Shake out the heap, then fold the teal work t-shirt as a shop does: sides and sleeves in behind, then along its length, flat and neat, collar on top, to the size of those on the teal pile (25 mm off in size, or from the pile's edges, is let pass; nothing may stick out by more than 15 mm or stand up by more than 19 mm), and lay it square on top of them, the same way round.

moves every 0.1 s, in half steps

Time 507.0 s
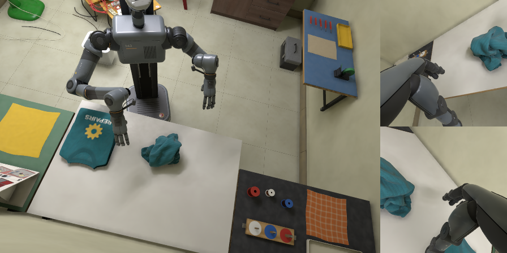C567 R449776348499600500516500401096t517487622i529606624m506607625r482607621e377773413 L557763402499600501484499599096t517513622i529394623m506393625r482393621e574784480

hold
B500500503
B500500509
B500500519
B500500529
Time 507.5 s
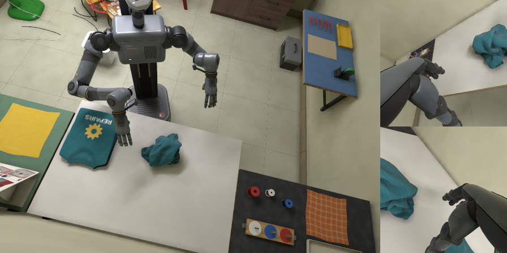C567 R453776348499600500518500402096t517487622i529606624m506607625r482607621e379773411 L559763405500600501481499598096t517513622i529394623m506393625r482393621e574784483

L504500502 B500500538
R503500501 B500500546
R503500501 B500500553
R503498501 B500500559
L501500502 B500500565
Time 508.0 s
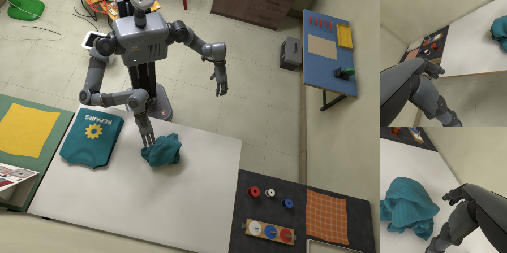C567 R484776350499600500538500407096t517487622i529606624m506607625r482607621e397773398 L577763428499600501462499592096t517513622i529394623m506393625r482393621e575784504

B500500570
R501500502 B500500575
B500500578
R501500502 B500500580
B500500581
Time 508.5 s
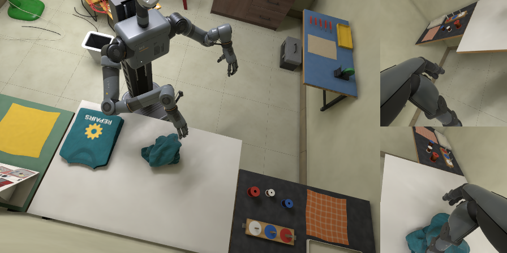C567 R522776362499600500561501420096t517487622i529606624m506607625r482607621e428773385 L591763461499600500439499579096t517513622i529394623m506393625r482393621e569784537

B500500582
B500500581
B500500578
L498500501 B500500575
B500500571
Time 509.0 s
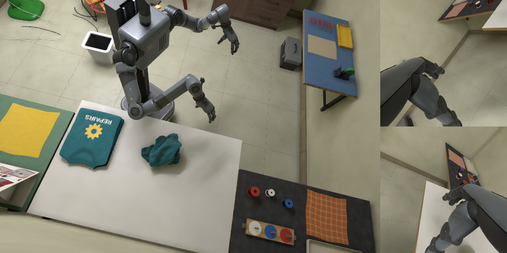C567 R560776387499600500581501442096t517487622i529606624m506607625r482607621e464773381 L597763502499600500418499558096t517513622i529394623m506393625r482393621e553784568

B500500566
B500500559
B500500552
R498500497 L499498498 B500500544
B500500536
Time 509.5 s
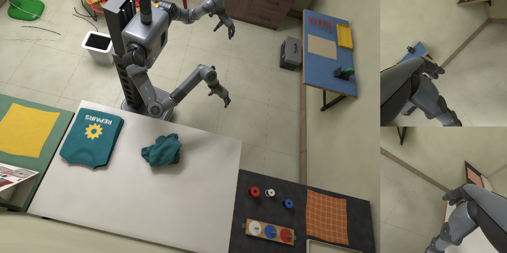C567 R583776413499600499593501462096t517487622i529606624m506607625r482607621e489773385 L592763534499600500407499537096t517513622i529394623m506393625r482393621e536784587

L501500497 B500500528
L501500497 B500500519
R499500498 B500500510
R498500497 B502500502
B509500500
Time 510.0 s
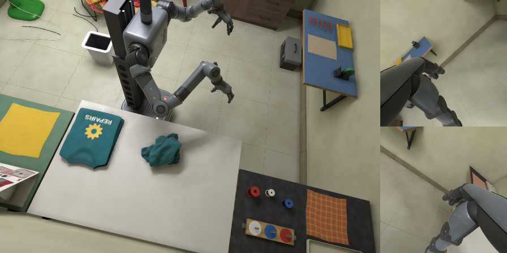C567 R587776419499600499594500467096t517487622i529606624m506607625r482607621e496773387 L591763540499600500405500533096t517513622i529394623m506393625r482393621e530784591

L501500497 B519500499
B529500500
B539500500
B547500500
B553500500
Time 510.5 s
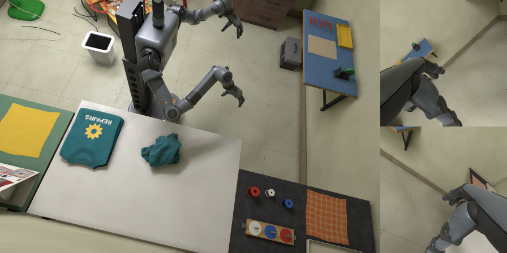C567 R606776413499600500594500467096t517487622i529606624m506607625r482607621e513773381 L610763533499600500405499533096t517513622i529394623m506393625r482393621e547784586

B559500500
B563500500
B566500500
B567500500
B567500500
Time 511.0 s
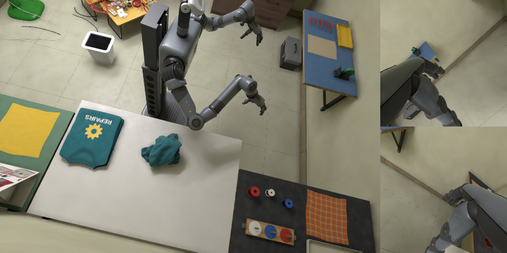C567 R637777402499600500594500467096t517487622i529606624m506607625r482607621e546773369 L640763523499600500405499533096t517513622i529394623m506393625r482393621e580784574

B565500500
R498498501 B561500501
B556500501
B550500500
B543500500
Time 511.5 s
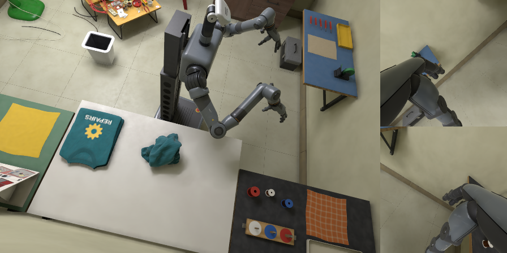C567 R670777391499600500594501467096t517487622i529606623m506607625r482607621e576773359 L673763511499600500405499532096t517513622i529394623m506393625r482393621e610784564

B534500500
B525500500
B515500500
hold
B500500496
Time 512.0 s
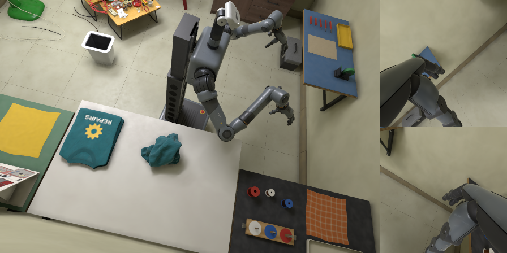C567 R679777387499600500594501467096t517487622i529606623m506607625r482607621e588773355 L682763508499600500405499532096t517513622i529394623m506393625r482393621e622784560

B500500489
B500500481
B500500473
R500502496 L501500495 B500500467
B500500461
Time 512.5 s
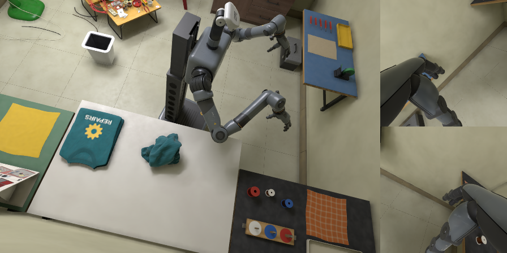C567 R671777376499600500591501459096t517487622i529606623m506607625r482607621e579773352 L685763496499600500409499541096t517513622i529394623m506393625r482393621e628784554

B500500455
L500500500 B500500449
B500500444
R499500498 B500500439
B500500434
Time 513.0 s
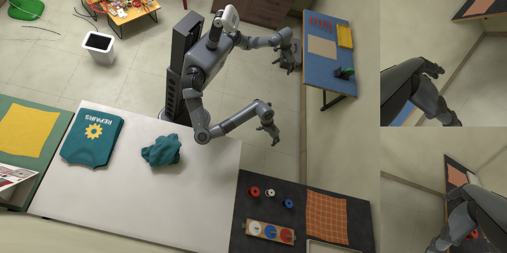C567 R649776353499600500580501441096t517487622i529606623m506607625r482607621e555773349 L688763467499600500419499559096t517513622i529394623m506393625r482393621e644783537

R497500499 B500500429
L499500498 B500500426
R499500498 L499500498 B500500423
B500500420
B500500418
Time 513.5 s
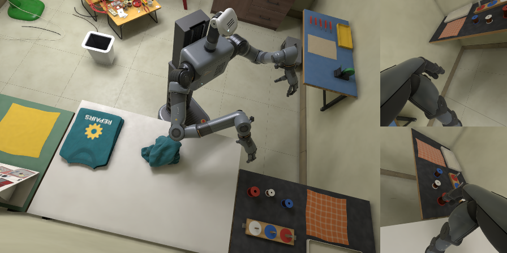C567 R612777329499600500560501420096t517487622i529606623m506607625r482607621e522773352 L682763427499600500440499580096t517513622i529394623m506393625r482393621e660783507

B500500416
B500500416
B500500416
B500500417
B500500418
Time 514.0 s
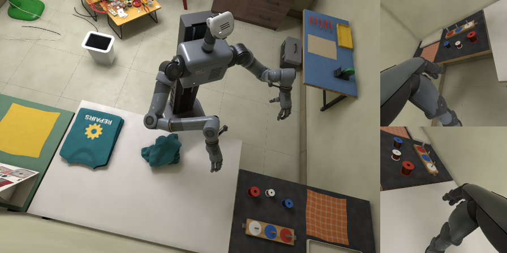C567 R565777317499600500532501405096t517487622i529606623m506607625r482607621e487773367 L663763388499600501468499595096t517513622i529394623m506393625r482393621e667783471

B500500419
B500500422
B500500425
B500500429
B500500433
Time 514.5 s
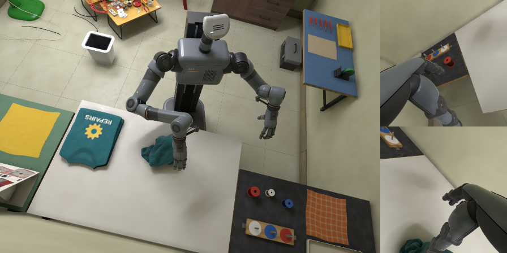C567 R522776318499600500504501400096t517487622i529606623m506607625r482607621e460773389 L635763359500600501496499600096t517513622i529394623m506393625r482393621e663783437

B500500438
B500500443
B500500449
R503498501 B500500455
B500500461
